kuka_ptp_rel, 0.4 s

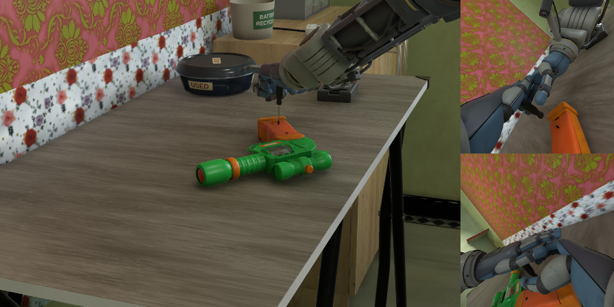R joints 42 74 42 67 58 57 -41, 851 -167 100, -8 99 -10, 100 8 0, 33, tips 13 16 105, 20 62 105, 6 62 105, -9 34 56. L joints 6 59 39 77 79 9 -123, 861 -163 72, 27 -32 -91, -59 69 -42, 24, tips 45 -88 62, 22 -120 81, 4 -129 86, -15 -121 82. Torso joints 398. Camera 664 1171 446, 19 -93 -33, -98 -20 -2

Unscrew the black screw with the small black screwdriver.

R: PTP_REL {A1 -0.01, A2 -0.14, A3 0.22, A4 0.68, A5 0.25, A6 -0.51, A7 -0.44}
R: GRIP(33.3)
L: GRIP(24.4)
L: SET_thumb({thumb_x 1.7, thumb_y 0.8, thumb_z 0.1})
